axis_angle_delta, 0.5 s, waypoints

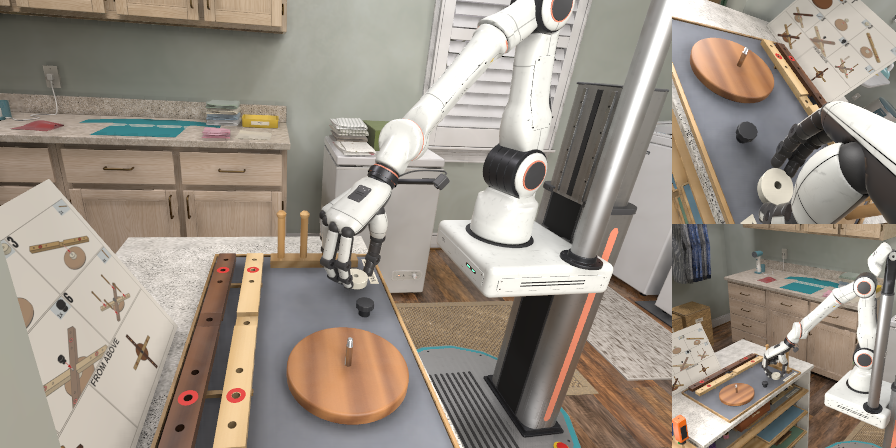R 497 191 44, 1 1 -100, 85 53 1, 45, tips 22 23 176, 34 90 178, 9 88 178, -14 58 94, -30 55 85. Camera 672 878 448, -17 -91 -39, -98 16 6

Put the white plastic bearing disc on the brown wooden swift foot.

position: 0.5 2.9 5.2; rotation: -0.98 0.14 0.16 0.5; gripper: 2.6; thumb: 0.1 2.1 -0.3; index: -0.2 -1.2 -0.2; middle: 0.0 -0.8 -0.3; ring: 0.0 0.0 -0.3; little: 0.0 0.0 -0.3
